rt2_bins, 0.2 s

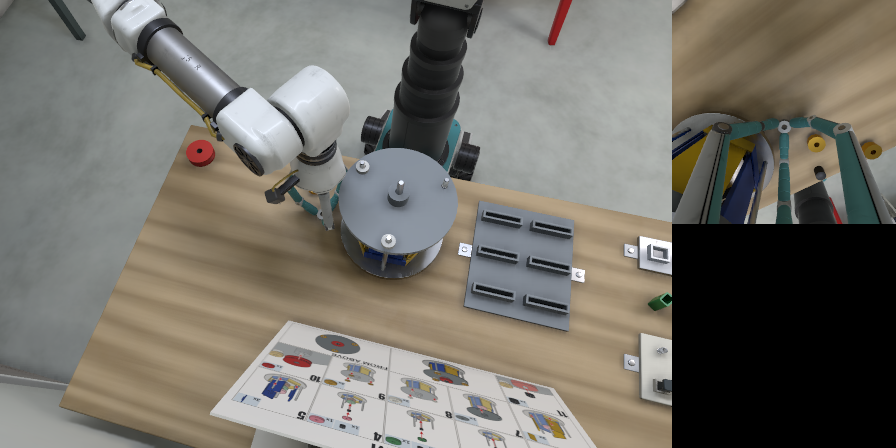R 470 -89 12, 0 0 -100, -83 -56 0, 17, tips 0 -15 199, 14 8 199, -11 7 199. Camera 782 75 738, -37 -17 -91, -35 94 -3

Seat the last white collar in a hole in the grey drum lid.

0 128 128 128 128 128 128 253 128 129 128 127 127 128 129 127 128
